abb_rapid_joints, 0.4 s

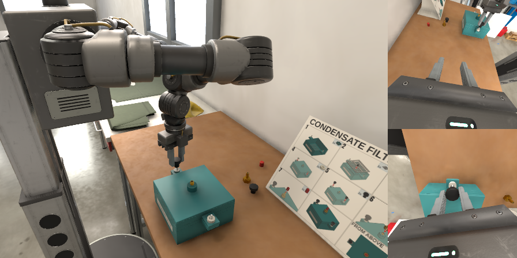R joints 88 16 -118 137 -71 -22 -80, 311 -155 948, -1 0 -100, 95 30 0, 30. L joints 80 61 -103 100 -29 36 48, 487 240 1035, -2 -85 -53, -100 1 1, 40. Torso joints 853. Base. Camera 81 -813 1454, 36 80 -48, 91 -41 0
T_ROB_R: MoveAbsJ [88.1,15.8,-118.2,137.2,-70.5,-21.9,-79.5], vmax, fine, tool0;
T_ROB_R: g_MoveTo 30.4;
T_ROB_L: MoveAbsJ [79.6,60.6,-103.2,100.1,-29.5,35.8,48.3], vmax, fine, tool0;
T_ROB_L: g_MoveTo 40.0;
Set_torso [852.5];
Set_base [0.0,0.0,0.0];

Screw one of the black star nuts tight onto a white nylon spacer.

T_ROB_R: MoveAbsJ [87.6,14.9,-118.5,136.4,-70.8,-22.1,-79.3], vmax, fine, tool0;
T_ROB_R: g_MoveTo 24.5;
